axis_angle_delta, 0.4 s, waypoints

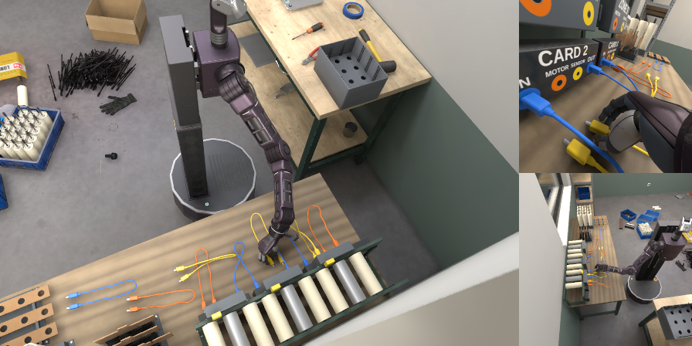R 93 -714 765, 11 -41 -91, -97 -26 0, 21, tips 13 22 104, 20 57 105, 5 55 105, -8 34 56, -18 33 50. Base. Camera -171 -1081 2232, 19 45 -87, 96 -26 8

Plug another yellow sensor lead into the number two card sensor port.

position: 0.0 0.0 0.0; rotation: 0.50 -0.86 -0.12 0.1; gripper: 1.3; thumb: 0.0 0.4 0.0; index: 0.0 -0.4 0.0; middle: 0.0 -0.4 0.0; ring: 0.0 -0.1 0.0; little: 0.0 0.0 0.0
base: 0.0 0.0 0.0
